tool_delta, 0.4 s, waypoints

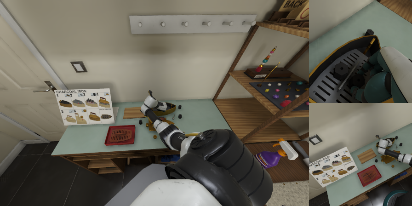R 57 708 610, -6 97 24, 97 0 24, 12, tips 15 27 124, 15 64 125, 7 45 63, -10 43 56, -22 42 51. Base. Camera 761, 0 72 70, 100 0 0

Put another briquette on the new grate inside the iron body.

R500499500500501500505t500496500i501504500m500500500r500500500l500500500 B500500500
